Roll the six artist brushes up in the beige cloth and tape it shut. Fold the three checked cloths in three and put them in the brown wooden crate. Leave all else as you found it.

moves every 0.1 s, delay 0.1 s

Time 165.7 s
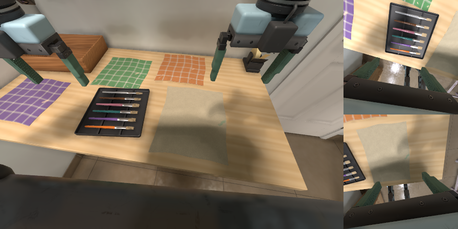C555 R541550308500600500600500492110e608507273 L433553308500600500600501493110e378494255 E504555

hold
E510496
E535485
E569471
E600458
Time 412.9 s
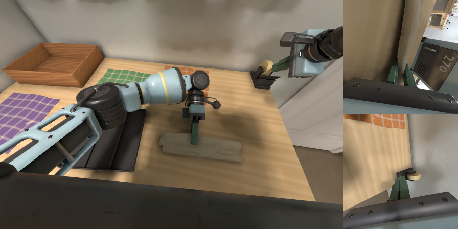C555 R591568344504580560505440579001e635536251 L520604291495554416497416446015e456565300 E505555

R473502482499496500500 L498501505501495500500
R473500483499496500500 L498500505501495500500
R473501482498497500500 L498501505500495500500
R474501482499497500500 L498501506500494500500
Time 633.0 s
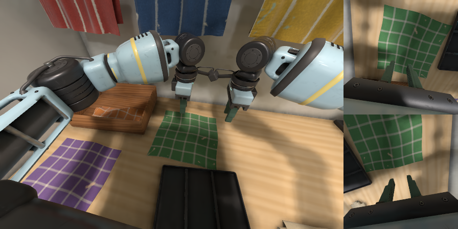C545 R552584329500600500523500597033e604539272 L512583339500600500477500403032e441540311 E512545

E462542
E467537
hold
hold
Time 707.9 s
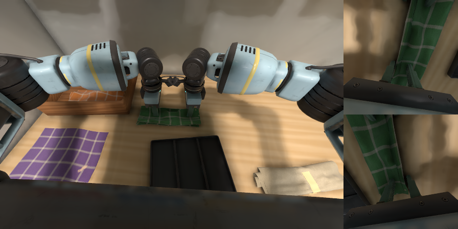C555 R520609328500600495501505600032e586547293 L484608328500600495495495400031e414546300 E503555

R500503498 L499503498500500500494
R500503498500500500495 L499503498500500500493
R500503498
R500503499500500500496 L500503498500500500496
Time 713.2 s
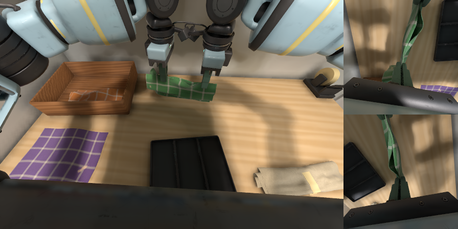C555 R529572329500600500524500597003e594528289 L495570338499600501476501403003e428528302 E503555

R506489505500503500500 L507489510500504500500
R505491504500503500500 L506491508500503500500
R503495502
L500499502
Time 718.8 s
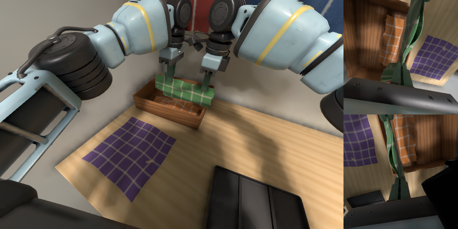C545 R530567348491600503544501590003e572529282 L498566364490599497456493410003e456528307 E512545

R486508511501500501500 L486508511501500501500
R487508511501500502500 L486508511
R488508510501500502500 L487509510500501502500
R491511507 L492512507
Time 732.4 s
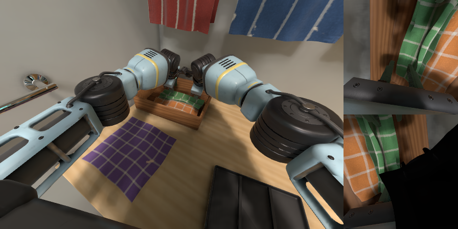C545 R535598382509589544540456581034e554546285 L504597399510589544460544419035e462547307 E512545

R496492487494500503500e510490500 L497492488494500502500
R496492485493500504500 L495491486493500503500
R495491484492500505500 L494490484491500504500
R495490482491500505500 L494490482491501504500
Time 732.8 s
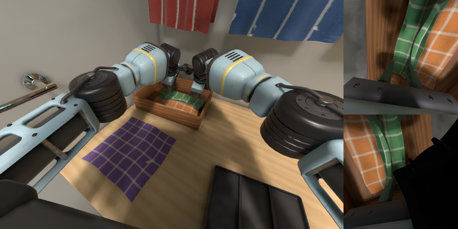C545 R533594376504593535542466584034e559543285 L502593393505594534459533415035e461544308 E512545

R495489481491500504500 L495489481491501504500
R495489480491501504500 L493489480490501504500
R497489479491502503500 L496489480491501503500
R498488478491502503500 L496489480492502503500
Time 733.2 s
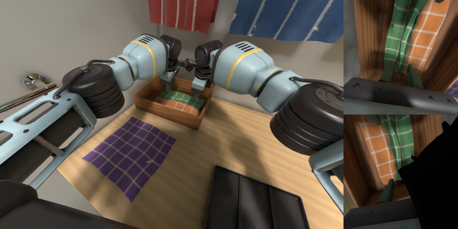C545 R531590368499597523545480587034e563540285 L500588385501598522456520413035e458541308 E512545

R498488479492502502500 L496489480491502502500e491490500
R498489479492502502500 L496490480491502502500
R499492478492502502500e512493498 L497491481492502502500
R499493478493502501500e513493498 L498493481493503501500
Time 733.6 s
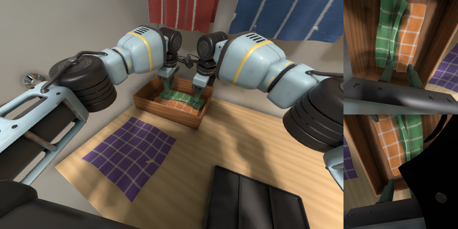C545 R531585358496599511548492588034e568537284 L498584376498600510452507412035e454537309 E512545

R498495479494503500500e511494498 L498495483494503501500
R497497480495503500500 L499496485494503501500
R498497483496502500500 L500497487495502501500
R500499485496502499500 L499499489496502501500
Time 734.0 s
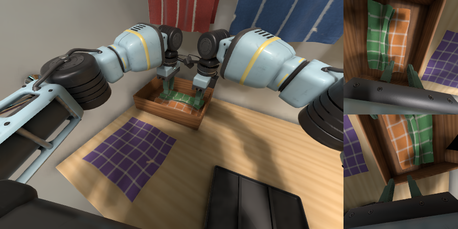C545 R530584350496600504551498586034e573535283 L498583370496600502449499414035e451537310 E512545

R500498492 L499498494
R499499497
L501500499
hold
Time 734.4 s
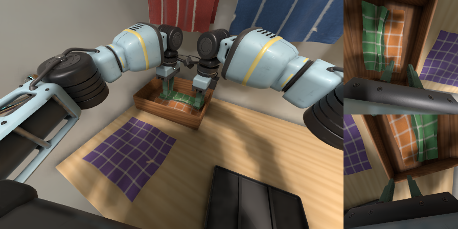C545 R530583348497600502552499585034e574535283 L497582368496600500448498415035e450536310 E512545

hold
hold
B498496503
B496490508
B493483514
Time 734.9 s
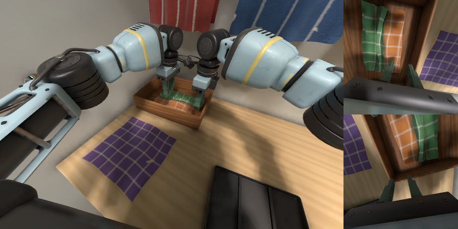C545 R530583348497600502552500585034e574535283 L498583368496600500448498415035e450536309 E512545

B490477519
B487472524
B486468527
B486466528
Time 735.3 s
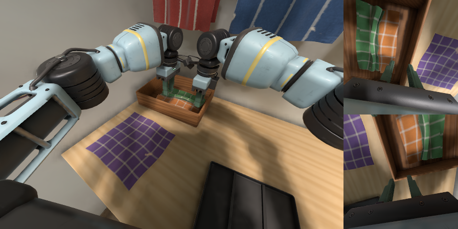C545 R530583348497600502552500585034e574535283 L498582368496600500448498415035e450537310 E512545

B485466528
B485467528
B487469527
B489473523
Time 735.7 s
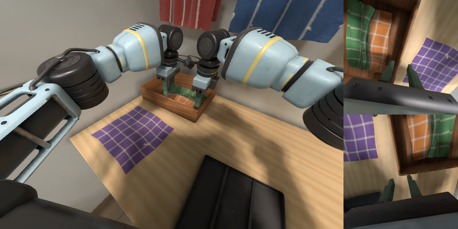C545 R530583348497600502552499585034e574535283 L497582368496600500448498415035e450537310 E512545

B491478518
B493484513
B496492507
hold
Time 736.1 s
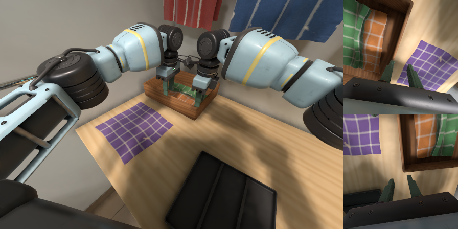C545 R529583348497600502552499585034e574535284 L497582368496600500448498415035e449537310 E512545

hold
hold
hold
hold
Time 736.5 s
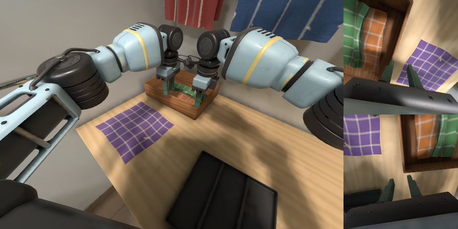C545 R530583348497600502552500585034e574535283 L497582368496600500448498415035e450537310 E512545

R495501498500501500500 L493501502501501500500
R489503496500502499503 L485503504501502500500
R485504495500503499500 L479504505501503501500
R483504494500504499500 L478504505502504501500
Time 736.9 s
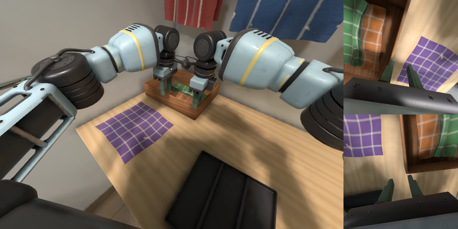C545 R526584346498600502554499584037e572536283 L492583369495600501446499416035e445537310 E512545

R482504493499504499500 L475504506502504501500
R480504493499504498500 L473505506502504501503
R479504493500504498500 L471505507503505501500
R477506493500505499500 L470506507503505501500
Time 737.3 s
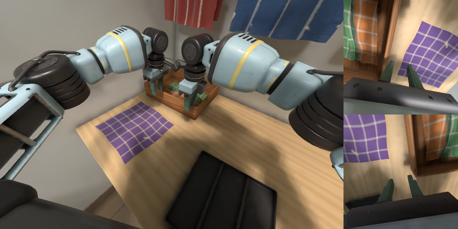C545 R517586343501600502559498581037e567536284 L481585372494600505440501420035e434538311 E512545

R478510495499505500500 L472509508502503502500e481500499
R479513498499504500500 L475513508502502503500
R479515499500503500500 L477515509502502503500
R479516499500504500500 L476517509502503504500
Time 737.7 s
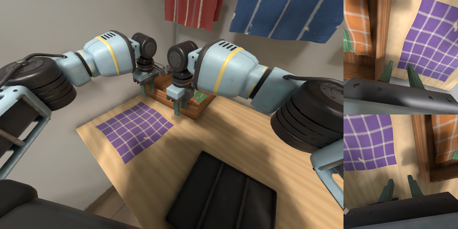C545 R508591342501600501564499577037e559539285 L470591376491599509437501422038e426540311 E512545

R479515500500504501500 L476515509502503504500
R481514500499503501500 L478514507501502503500
R487516500499502501500 L485515506501501502500
R492517501 L491516505
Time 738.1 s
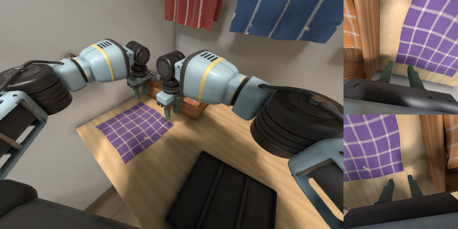C545 R500598342500600500568500573037e551543285 L461597379487599511434500425038e423543310 E512545

R496517502 L495516503499500501500
R497515502500500501500 L497515503
R498513501499500501500 L498512502
R498511501e494502500 L498510501
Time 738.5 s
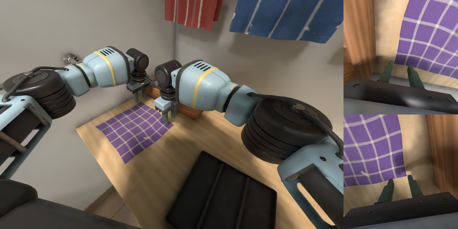C545 R499605343499600499568502573037e549547284 L459604380486599510434499425038e424547310 E512545

R498506501 L498506501
hold
hold
hold
R500504501501500501500 L500503501500500501500
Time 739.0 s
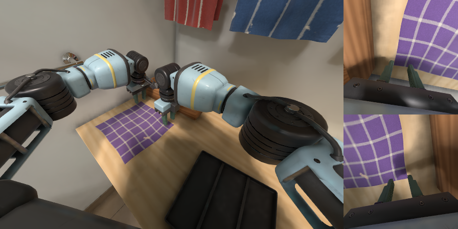C545 R498606343499600499568502573037e548547284 L459605381486598510434499425038e424547310 E512545

R500508502502500503500 L500507502
R501509503503501504500 L501509503499500501500
R501508503503501504500 L501509503
R500507502 L501507501
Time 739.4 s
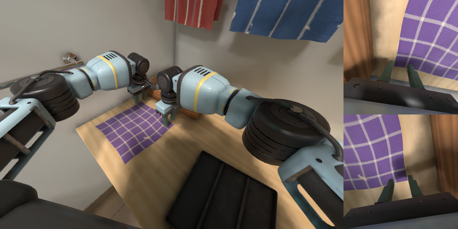C545 R498609344495600502568502573037e552549285 L459607382485598509434497425038e427549311 E512545

R499506501 L500506500
R499506500 L500505500
R500505500 L500505500
R501503500 L500503500
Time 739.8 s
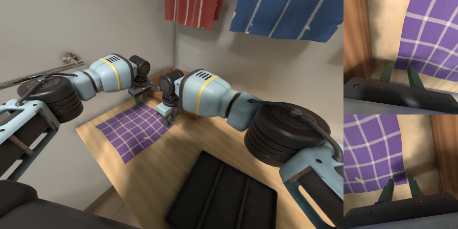C545 R498612344493600503568503573037e552550284 L459610382485598509434497425038e428550311 E512545

hold
hold
hold
R500501500
R500502500 L500502500
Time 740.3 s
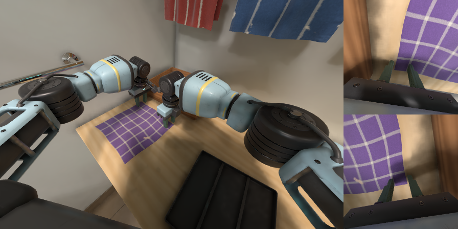C545 R498612344493600503569503573037e552551284 L459610382485598509434497425038e428550311 E512545

R500503500 L499503500
R499503500 L499503501
R499503501 L499504501
R500503501
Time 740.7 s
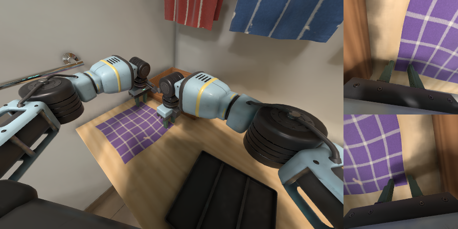C545 R498613344493600503568502573037e551551285 L459611382485598509434497425038e428551311 E512545

R500503501
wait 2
R500504500
R500503500500500500496 L499503500500500500495
R499503500
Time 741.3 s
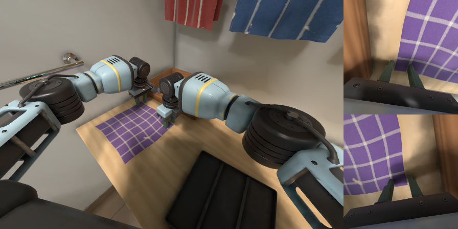C545 R498613344493600503568503573037e552552285 L459611382485598510434497425038e427551311 E512545

R499503500500500500495 L499504500500500500496
R499503500 L499504499
R499503500500500500495 L499503499500500500495
R499503499 L498504499
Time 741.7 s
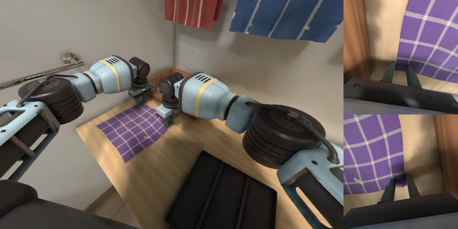C545 R498613344493600502568503573025e551552285 L458611382485598509434497425025e426551311 E512545

R499503499500500499497 L499504500500500500497
L498503499
R499503499500500500496 L498504499500500500496
hold
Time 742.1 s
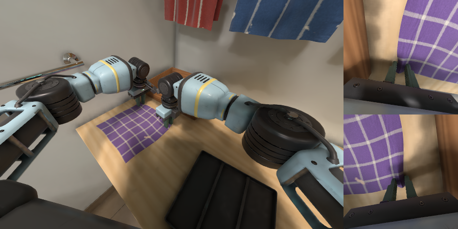C545 R497613344493600502568503573018e551551285 L458611381485598509434497425018e425551311 E512545

R499503499500500500497 L499504500500500500496
R498503499 L498503499
R498503499500500500496 L498504499500500500496
hold
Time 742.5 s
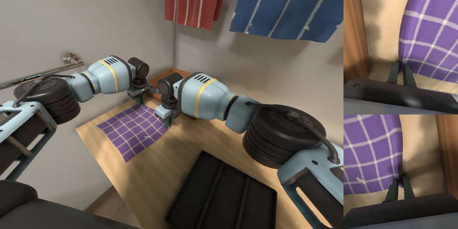C545 R497613343493600503569503573010e551551285 L457611381485598510434497425010e424551311 E512545

R499503499500500500497 L499504499500500501497
L498503499
R499504499500500500495 L498504499499500500495
R498503498 L498504498
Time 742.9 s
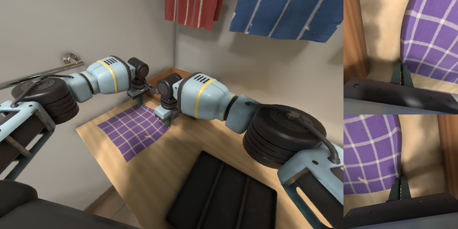C545 R496613343493600503569503573002e552551285 L457611380484598510434497425002e424551310 E512545

R498503498 L498504498
hold
R499503499
hold
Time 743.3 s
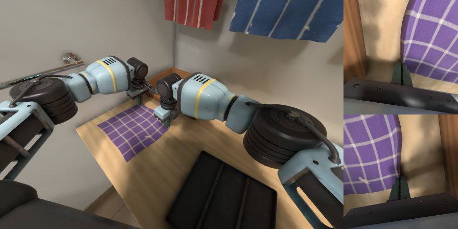C545 R496613342493600503569502573002e552551285 L457611380485598509434497425002e423551310 E512545

hold
R500500499 L499501499500500500500
R501497499 L500498498501501500500
R502494499501499499500 L500494498
R503491499 L501491498501501499500
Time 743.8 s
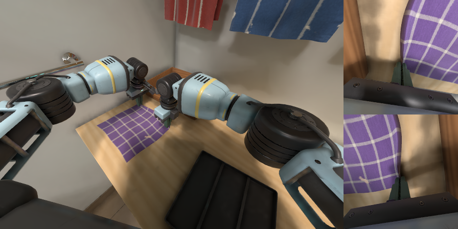C545 R496612342494600503568502573002e553551284 L457610379485598510434498425002e421550310 E512545

R503490498 L503490498501502499500
R504489498500500499500 L503489498501502499500
R506484497501500499500 L505484496
R509479496501499499500 L506479493501499498500
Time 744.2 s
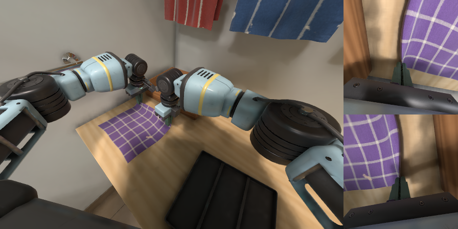C545 R498607341495600505568500573002e556548285 L458605378487598512432500427002e419548309 E512545

R511474494501498498500 L509474492
R512472493501498498500 L509472491501498499500
R512470493502498499500e516479500 L510470490501498499500
R513470493502498499500 L510469490502498498500
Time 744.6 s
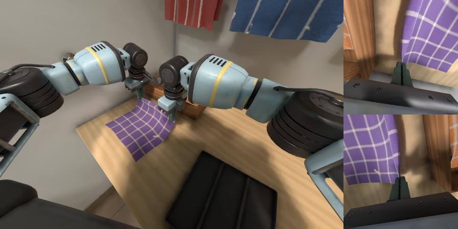C545 R503594338497600507566497575002e564540285 L462593374488598514434503425002e417543309 E512545

R514468491502497498500 L511468488502497498500e494483497
R514468490502496498500 L510467485502496498500e494482497
R514466489503496497500 L509466482503496498500e491484496
R514464487503496497500 L509464481503496497500e490485496
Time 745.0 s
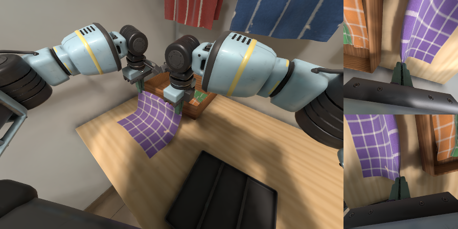C545 R509580334499599511562492578002e571532283 L466578367491598518438508422002e413535308 E512545

R514466486503495497500 L509466479503495497500e492485495
R514465487504495497500 L509464480504495497500
R513469486503495497500 L509468479503495497500
R512470486503495497500e514480491 L508470479503495497500
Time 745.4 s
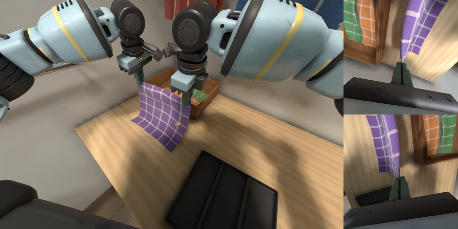C545 R515565328502599516555485582002e578523280 L470563358494597522444515418002e410528305 E512545

R512475487503495498500 L507475479502495498500
R511478487502495498500 L506478479502495499500
R511481488502495498500 L506480479502495499500
R511480488502495499500 L506480480502495499500e498485495
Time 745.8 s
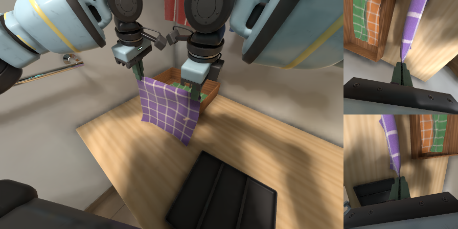C545 R520555322504598520549480585002e584518276 L473553349494596526451520415002e409524304 E512545

R511483487502495499500 L506483479502495499500e498480493
R511486487502495499500 L507486478502495499500e497483493
R510491487501495499500 L507490478501495499500
R510494487501495499500 L507493479501495499500
